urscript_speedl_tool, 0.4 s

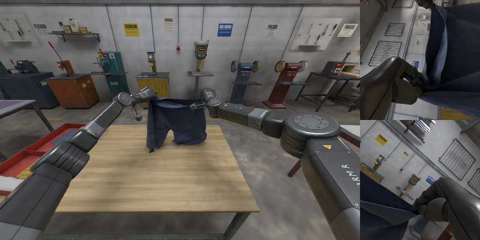R 142 293 709, -1 62 78, -6 -78 62, 0, tips 11 50 122, 22 48 125, 2 54 128, -13 47 122, -28 49 109. L -172 294 705, -1 50 86, -86 43 -26, 0, tips 12 -50 120, 22 -58 126, 2 -58 126, -12 -49 122, -28 -51 109. Base. Camera 1495, 0 54 84, 100 0 0

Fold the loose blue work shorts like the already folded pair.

speedl(in_tool([-0.082, -0.315, 0.055, 0.05, 0.00, 0.01]), a=5) # right
rq_move(255) # right
set_thumb([0.000, 0.000, 0.000]) # right
set_index([0.000, 0.000, 0.000]) # right
set_middle([0.000, 0.000, 0.000]) # right
set_ring([0.000, 0.000, 0.000]) # right
set_little([0.000, 0.000, 0.000]) # right
speedl(in_tool([0.322, 0.073, 0.011, -0.03, 0.14, 0.06]), a=5) # left
rq_move(255) # left
set_thumb([0.000, 0.000, 0.000]) # left
set_index([0.000, 0.000, 0.000]) # left
set_middle([0.000, 0.000, 0.000]) # left
set_ring([0.000, 0.000, 0.000]) # left
set_little([0.000, 0.000, 0.000]) # left
set_base([0.000, 0.000, 0.000])
